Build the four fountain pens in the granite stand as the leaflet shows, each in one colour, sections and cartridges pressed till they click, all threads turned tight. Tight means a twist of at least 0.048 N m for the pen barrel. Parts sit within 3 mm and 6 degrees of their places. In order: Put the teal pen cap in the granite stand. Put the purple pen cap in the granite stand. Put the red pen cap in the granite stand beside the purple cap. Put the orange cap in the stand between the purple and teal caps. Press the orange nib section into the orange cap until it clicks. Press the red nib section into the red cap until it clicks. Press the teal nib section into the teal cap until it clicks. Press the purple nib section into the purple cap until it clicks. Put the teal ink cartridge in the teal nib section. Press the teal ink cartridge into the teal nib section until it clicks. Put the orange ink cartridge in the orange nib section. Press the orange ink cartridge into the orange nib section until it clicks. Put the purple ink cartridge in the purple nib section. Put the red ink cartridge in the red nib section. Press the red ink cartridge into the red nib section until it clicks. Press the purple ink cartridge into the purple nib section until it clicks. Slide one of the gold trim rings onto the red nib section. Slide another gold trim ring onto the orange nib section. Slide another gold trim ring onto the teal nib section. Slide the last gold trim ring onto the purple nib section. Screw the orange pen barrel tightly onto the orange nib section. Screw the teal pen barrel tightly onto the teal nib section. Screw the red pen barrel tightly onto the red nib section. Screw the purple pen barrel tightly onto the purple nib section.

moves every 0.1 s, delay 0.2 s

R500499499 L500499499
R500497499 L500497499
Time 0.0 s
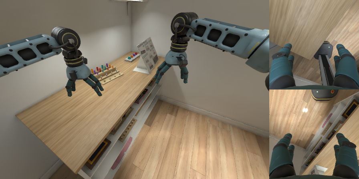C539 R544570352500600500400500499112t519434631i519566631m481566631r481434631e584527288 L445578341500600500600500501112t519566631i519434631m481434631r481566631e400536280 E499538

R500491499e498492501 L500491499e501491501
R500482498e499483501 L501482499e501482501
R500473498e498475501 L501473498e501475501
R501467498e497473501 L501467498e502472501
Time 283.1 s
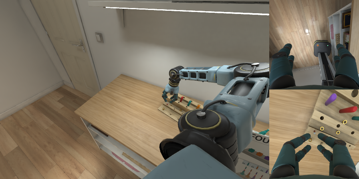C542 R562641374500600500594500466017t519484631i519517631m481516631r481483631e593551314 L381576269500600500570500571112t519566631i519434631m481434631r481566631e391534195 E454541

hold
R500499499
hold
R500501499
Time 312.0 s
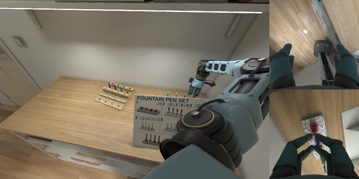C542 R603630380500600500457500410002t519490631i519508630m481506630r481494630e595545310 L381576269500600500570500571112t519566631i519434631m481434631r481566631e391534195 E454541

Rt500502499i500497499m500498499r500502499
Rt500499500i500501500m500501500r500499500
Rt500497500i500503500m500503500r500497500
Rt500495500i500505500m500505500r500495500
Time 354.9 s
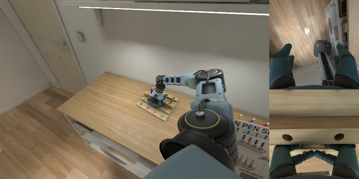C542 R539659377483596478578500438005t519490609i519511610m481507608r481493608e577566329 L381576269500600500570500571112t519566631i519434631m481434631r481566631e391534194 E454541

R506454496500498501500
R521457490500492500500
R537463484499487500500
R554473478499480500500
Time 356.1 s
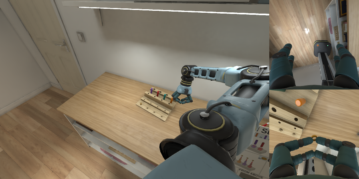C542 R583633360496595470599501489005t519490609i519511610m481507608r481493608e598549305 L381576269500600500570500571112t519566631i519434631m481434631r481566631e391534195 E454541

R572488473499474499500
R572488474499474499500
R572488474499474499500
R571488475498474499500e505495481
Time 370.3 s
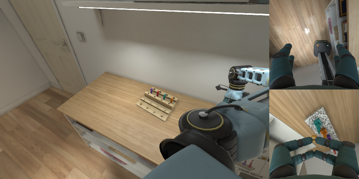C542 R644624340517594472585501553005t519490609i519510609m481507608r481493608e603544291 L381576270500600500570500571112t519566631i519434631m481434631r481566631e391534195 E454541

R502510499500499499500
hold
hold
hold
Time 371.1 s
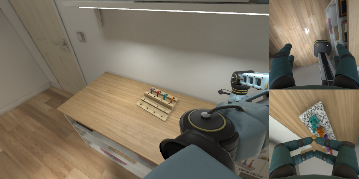C542 R646629339518594472583500556005t519490609i519510609m481507608r481493608e603547292 L381576270500600500570500571112t519566631i519434631m481434631r481566631e391534195 E454541

R500505499497500497500
R500505499494500496500
R499506499493500495500
R499507500494500496500
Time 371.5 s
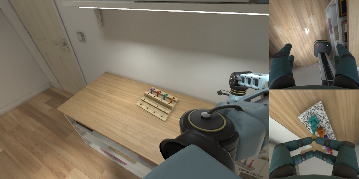C542 R646631339521593469583500556005t519490609i519510609m481507608r481493608e602547295 L381576270500600500570500571112t519566631i519434631m481434631r481566631e391534195 E454541

R499509500
R499510500
R499509500
R500507499
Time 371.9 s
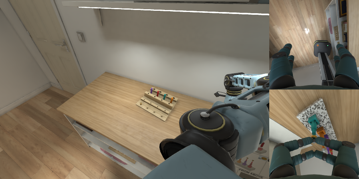C542 R646634339524590464583500556005t519490609i519510609m481507608r481493608e601549299 L381576270500600500570500571112t519566631i519434631m481434631r481566631e391534195 E454541

R500504499
R500502499
R501501498
R501500496
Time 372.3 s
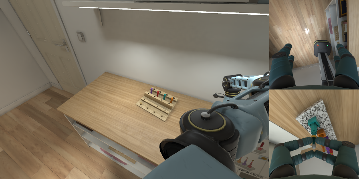C542 R646636340524590464583500556005t519490609i519510609m481507608r481493608e601550300 L381576270500600500570500571112t519566631i519434631m481434631r481566631e391534195 E454541

R501500496
R501500497502500501500
R501502498504500503500
R500503499506500504500
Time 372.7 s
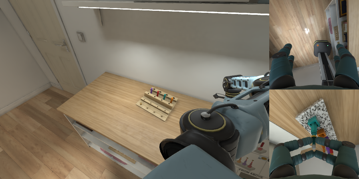C542 R647636339524590464583500556005t519490609i519510609m481507608r481493608e601550299 L381576270500600500570500571112t519566631i519434631m481434631r481566631e391534195 E454541

R500503499508500505500
R500503498508500505500
R500502498
R500501498503500502500
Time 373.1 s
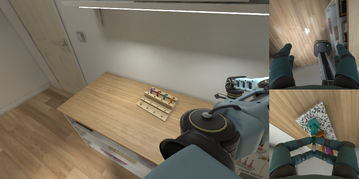C542 R646638339519594472583500556005t519490609i519510609m481507608r481493608e603550296 L381576270500600500570500571112t519566631i519434631m481434631r481566631e391534195 E454541

R500500499
hold
hold
Rt500502499i500497498
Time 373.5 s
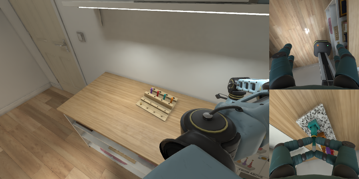C542 R646638339517595474583500556005t519490609i519510609m481507608r481493608e603550294 L381576270500600500570500571112t519566631i519434631m481434631r481566631e391534195 E454541

Rt500501500i500499500r500501500
Rt500499500i500501500m500501500r500499500
Rt500496500i500504500m500504500r500496500
Rt500494500i500506500m500506500r500494500
Rt500493500i500507500m500510501r500490501
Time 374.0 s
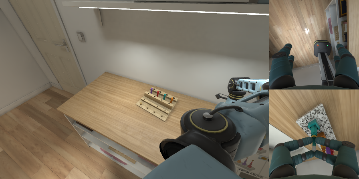C542 R646638339517595474583500556005t519489609i519511610m481507608r481493608e603550294 L381576270500600500570500571112t519566631i519434631m481434631r481566631e391534195 E454541

hold
hold
hold
hold
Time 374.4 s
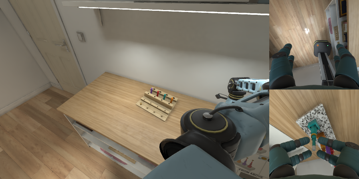C542 R646638339517595474583500556019t519482609i519517610m481516609r481484609e603550294 L381576270500600500570500571112t519566631i519434631m481434631r481566631e391534195 E454541

hold
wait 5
R500486499t500501500
R500473499
R498460499e502484487
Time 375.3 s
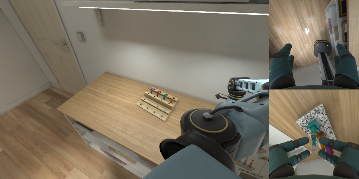C542 R646636339517595474583500556020t519482609i519518610m481518609r481482609e603550294 L381576270500600500570500571112t519566631i519434631m481434631r481566631e391534195 E454541

R493456500
R477463505500501500500
R460476510500502500500
R443492515501503501500
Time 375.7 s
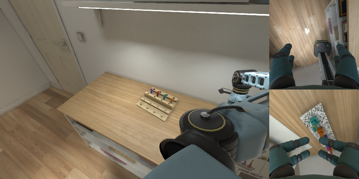C542 R644624340518595474583500556019t519483609i519518610m481518609r481482609e603544290 L381577270500600500570500571112t519566631i519434631m481434631r481566631e391535195 E454541

R435504517501504501500
R430511519e497501510
R429513519501504502500
R429513519
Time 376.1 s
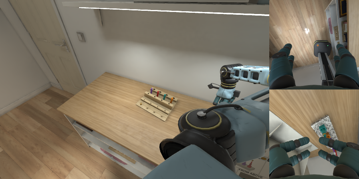C542 R623623346517595475585499553019t519483609i519518610m481518609r481482609e602540291 L381577270500600500570500571112t519566631i519434631m481434631r481566631e391534195 E454541

R429513518501504502500
R429513518501504501500
R429514518501504501500
R429514518501503501500e488518532
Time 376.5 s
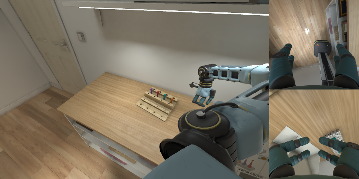C542 R599628353515596475587500549019t519483609i519518610m481518609r481482609e600542298 L381576270500600500570500571112t519566631i519434631m481434631r481566631e391534195 E454541

R430513518501503502500e486522533
R430513519502503502500
R430512519502504501500
R430513518
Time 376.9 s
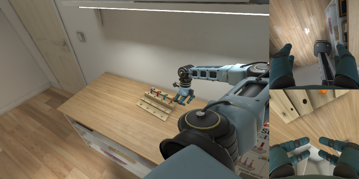C542 R575633360513596475589500546019t519483609i519518610m481518609r481482609e596548310 L381576269500600500570500571112t519566631i519434631m481434631r481566631e391534195 E454541

R430513518501503501500
R430513518501503501500
R430513518502504502500
R430513518
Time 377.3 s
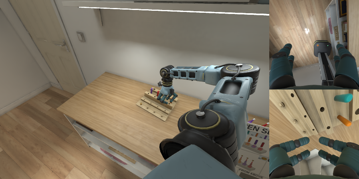C542 R550638367512596475591500542019t519483609i519518610m481518609r481482609e586557322 L381576269500600500570500571112t519566631i519434631m481434631r481566631e391534194 E454541

R431513518502503501500
R435515517502503501500
R442519515502503501500
R460524510e462516513
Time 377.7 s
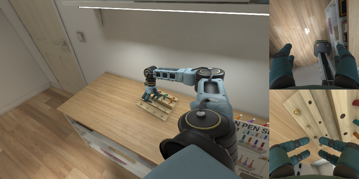C542 R526643374510597476592500539019t519483609i519518610m481518609r481482609e570567333 L382576269500600500570500571112t519566631i519434631m481434631r481566631e391534194 E454541

R479527505
R493520502
hold
R501502499
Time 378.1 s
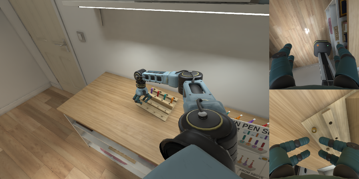C542 R516651377509597477593500537019t519483609i519518610m481518609r481482609e560572336 L382576269500600500570500571112t519566631i519434631m481434631r481566631e392534194 E454541

hold
hold
R501504499
R501509499
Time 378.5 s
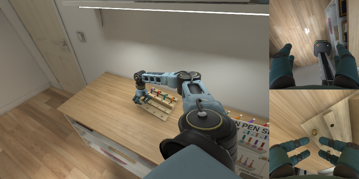C542 R516652377509597477593500537019t519483609i519518610m481518609r481482609e560572336 L382576269500600500570500571112t519566631i519434631m481434631r481566631e392534194 E454541

R501514499
R501514499
R500510499
hold
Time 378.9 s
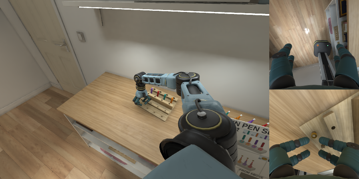C542 R516657377509597477593500537019t519483609i519518610m481518609r481482609e559574336 L382576269500600500570500571112t519566631i519434631m481434631r481566631e392534194 E454541

hold
Rt500505500i500494500m500495500r500505500
hold
Rt500505500m500495500r500505500
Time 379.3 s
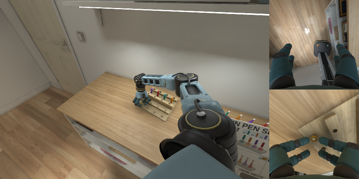C542 R516658377509597477593500537018t519483609i519517610m481517609r481483609e558575336 L382576269500600500570500571112t519566631i519434631m481434631r481566631e392534194 E454541

Rt500505500i500494500m500495500r500505500
Rt500505500i500494500m500495500r500505500
Rt500500499i500500499m500495500r500505500
Ri500501499m500495500r500505500
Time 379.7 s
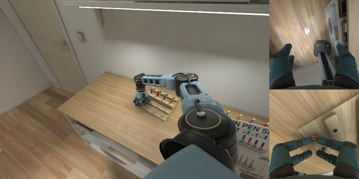C542 R516657377509597477593500537006t519489610i519511610m481511609r481489609e558574336 L382576269500600500570500571112t519566631i519434631m481434631r481566631e392534194 E454541

Rm500495500r500505500
Rt500502500i500497499m500499499r500501499
Rt500504499i500495498m500499498r500501498
hold
hold
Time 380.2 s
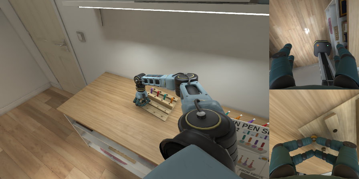C542 R516658377509597477593500537006t519489609i519511609m481507609r481493609e558574336 L382576269500600500570500571112t519566631i519434631m481434631r481566631e392534194 E454541

hold
R501492499m500499499r500501499
R501484499
R501477499
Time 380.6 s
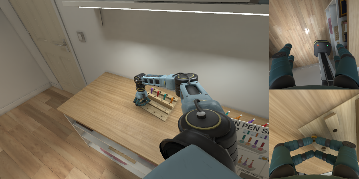C542 R516657377509597477593500537005t519490609i519511609m481507608r481493608e558574336 L382576269500600500570500571112t519566631i519434631m481434631r481566631e392534194 E454541

R500476499
R500483498
R500491499
hold
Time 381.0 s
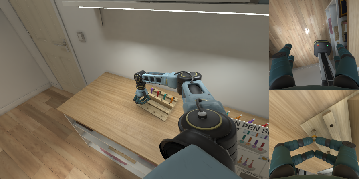C542 R516651377509597478593500537005t519490609i519511609m481507608r481493608e561572336 L382576269500600500570500571112t519566631i519434631m481434631r481566631e391534194 E454541

hold
hold
B499500500
B491497496
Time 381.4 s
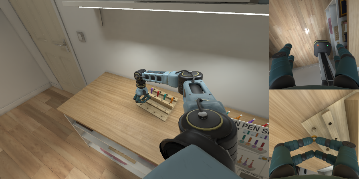C542 R516649377509597477593500537005t519490609i519511609m481507608r481493608e561571336 L382576269500600500570500571112t519566631i519434631m481434631r481566631e392534194 E454541

B476492489
B462488483
B455487481
R505498497 B457487482
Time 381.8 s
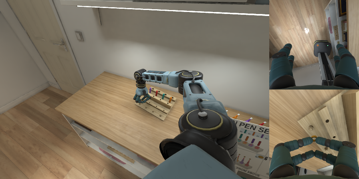C542 R518649376510597477593500537005t519490609i519511609m481507608r481493608e568571333 L383577269501600500570500571112t519566631i519434631m481434631r481566631e397534192 E454541

B468490486
B484495493
hold
hold
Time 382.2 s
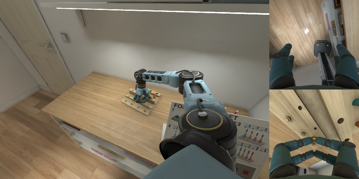C542 R514649378508597478593501537005t519490609i519511609m481507608r481493608e557572337 L381575270499600500570500571112t519566631i519434631m481434631r481566631e388535196 E454541

R498500500500500499500
hold
hold
hold
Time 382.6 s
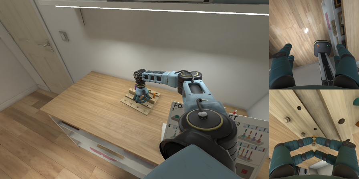C542 R517649377509597477593500537005t519490609i519511609m481507608r481493608e562571336 L382577269500600500570500571112t519566631i519434631m481434631r481566631e393534194 E454541

hold
hold
hold
hold
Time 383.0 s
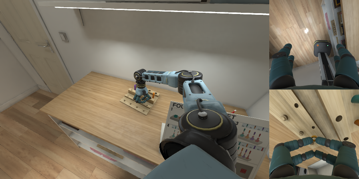C542 R516649377509597477593500537005t519490609i519511609m481507608r481493608e560572336 L382576269500600500570500571112t519566631i519434631m481434631r481566631e391534194 E454541

hold
R510490496500499500500
R520482494500498500500
R539479490500497500500
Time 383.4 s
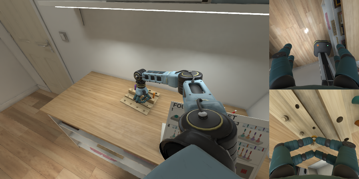C542 R516649377509597477593500537005t519490609i519511609m481507608r481493608e561571336 L382576269500600500570500571112t519566631i519434631m481434631r481566631e391534194 E454541

R556482486499496500500
R568484483499495500500
R572485482499494499500
R572486482499494499500
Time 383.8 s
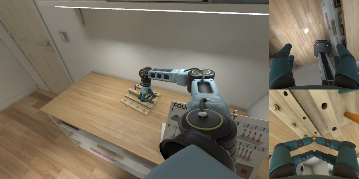C542 R530643374510597478591500541005t519490609i519511609m481507608r481493608e576564330 L382576269500600500570500571112t519566631i519434631m481434631r481566631e392534194 E454541

R572486482498494499500
R572486482498494499500
R572485482498494499500
R572485482499494499500e524479468
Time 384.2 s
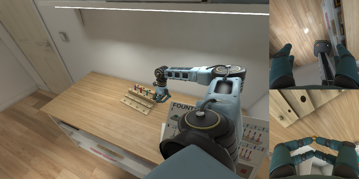C542 R555638368512597478588500547005t519490609i519511609m481507608r481493608e589555319 L382576269500600500570500571112t519566631i519434631m481434631r481566631e391534194 E454541

R572486482499494499500
R571486482499494499500
R571486482499495499500
R571485482499495499500
